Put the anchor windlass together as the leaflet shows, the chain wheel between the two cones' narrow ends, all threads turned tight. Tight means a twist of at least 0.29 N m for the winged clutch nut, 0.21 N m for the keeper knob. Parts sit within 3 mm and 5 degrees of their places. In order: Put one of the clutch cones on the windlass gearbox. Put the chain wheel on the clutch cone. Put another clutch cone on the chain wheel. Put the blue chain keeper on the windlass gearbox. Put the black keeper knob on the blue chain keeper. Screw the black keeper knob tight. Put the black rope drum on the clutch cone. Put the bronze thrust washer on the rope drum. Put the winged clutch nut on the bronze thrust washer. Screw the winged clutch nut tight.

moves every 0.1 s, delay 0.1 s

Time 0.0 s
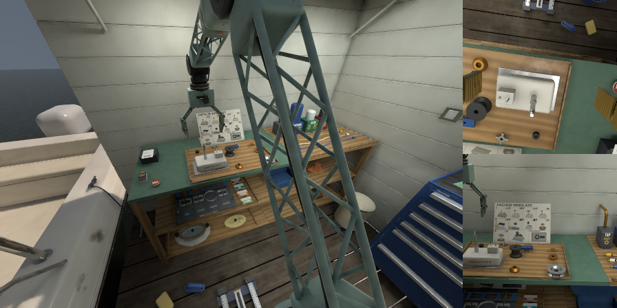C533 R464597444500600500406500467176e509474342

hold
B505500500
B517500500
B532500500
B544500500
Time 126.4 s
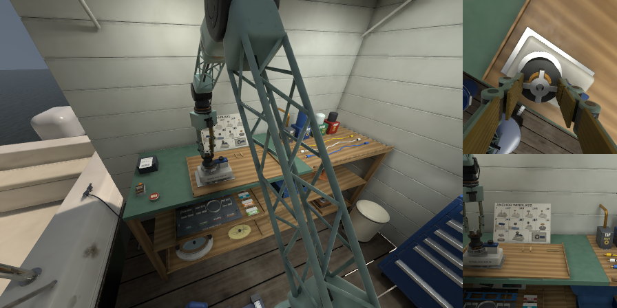C533 R465625446500600500575500566057e505482351

R500500500500508500500
hold
hold
R500500500500498500500
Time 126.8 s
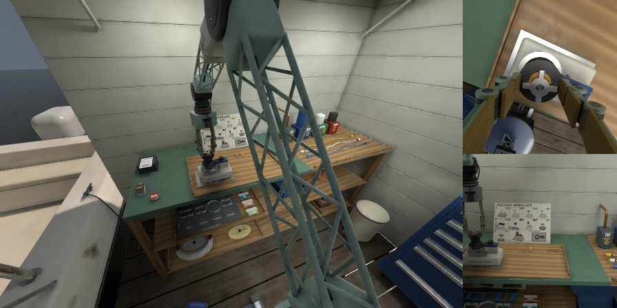C533 R465625446500600500582500558067e505482351

R500500500500485500500
R500500500500469500500
R500500500500461500500
R500500500500460500500
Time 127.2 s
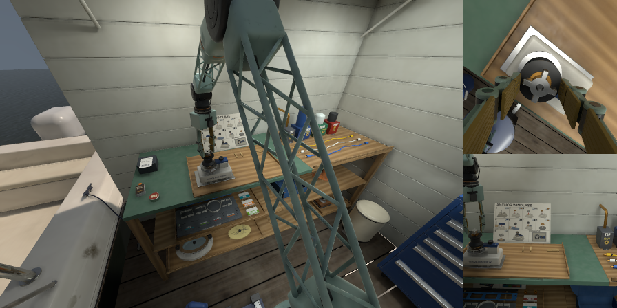C533 R465625446500600500560500580067e505482351

R500500500499460500500
R500500500499460500500
R500501501500460500500
R500500500500460500500
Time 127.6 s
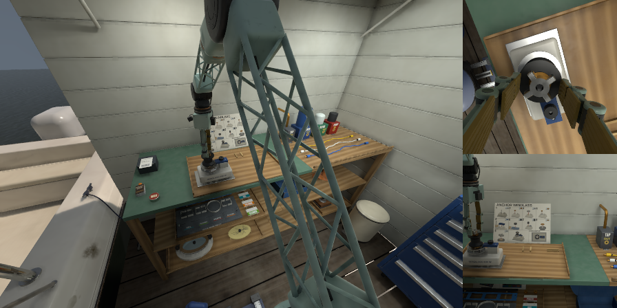C533 R465625446500600500502500600067e505482351

R500500500500460500500
R500500500500460500500
R500500500500460500500
R500500500500460500500
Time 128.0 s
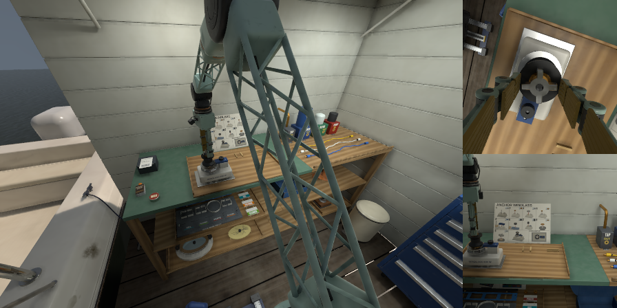C533 R465625446500600500444500583067e505482352

R500500500500460500500
R500500500500460500500
R500500500500460500500
R500500500500460500500
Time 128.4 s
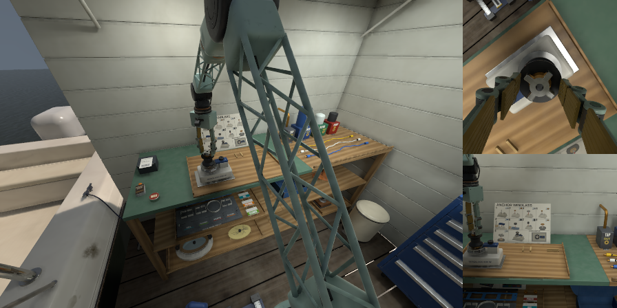C533 R464625446500600500406500534067e505482351

R500500500500460500500
R500500500500461500500
R500500500500461500500
R500500500500460500500
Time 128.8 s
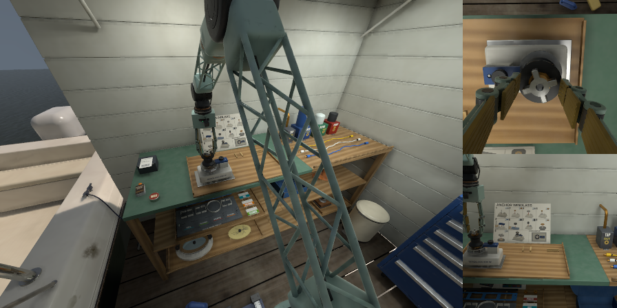C533 R465625446500600500403500474067e505482351

R500500500500460500500
R500500500500460500500
R500500500500460500500
R500500500500460500500
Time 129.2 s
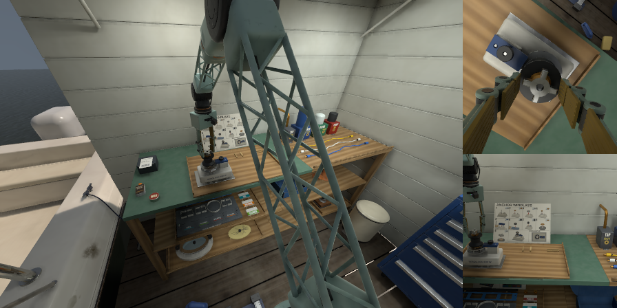C533 R465625446500600500436500423067e505482351

R500500500500460500500
R500500500500460500500
R500500500500460500500
R500500500500460500500
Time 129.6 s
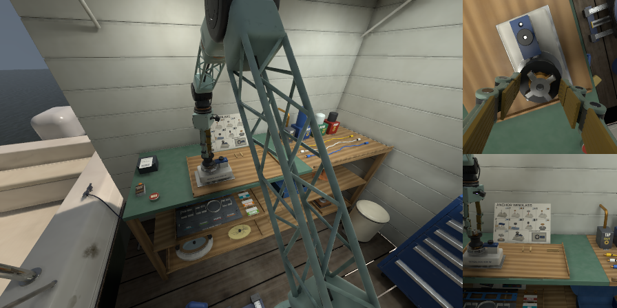C533 R464625446500600500493500400067e505482351

R500500500500461500500
R500500500500461500500
R500500500500460500500
R500500500500460500500
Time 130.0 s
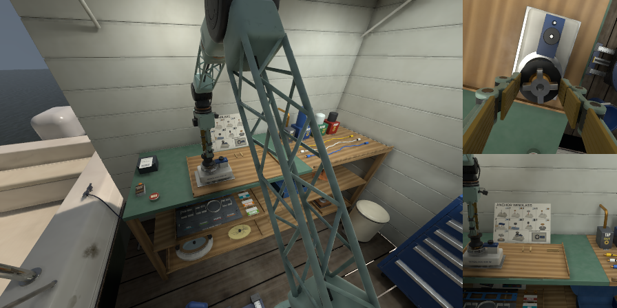C533 R464625446500600500551500414067e505482352

R500500500500460500500
R500500500500460500500
R500500500500461500500
R500500500500470500500
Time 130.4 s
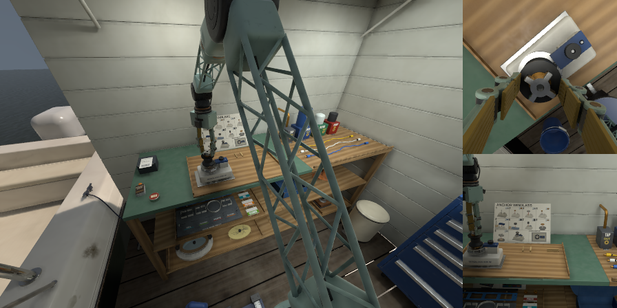C533 R464625446500600500592500460067e505482352

R500500500500482500500
R500500500500492500500
hold
hold
